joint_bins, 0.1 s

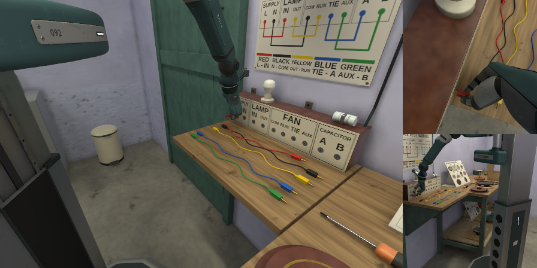R joints -46 82 62 26 126, 498 486 47, -1 69 -72, 22 -70 -68, 1, tips 14 34 124, 16 56 126, 6 45 63. Torso joints 860. Base. Camera 339 -325 368, 2 89 -45, 100 -3 -2

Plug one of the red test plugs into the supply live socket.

128 129 125 131 128 0 128 131 126 129 125 126 128 128 128 128 128 128 128
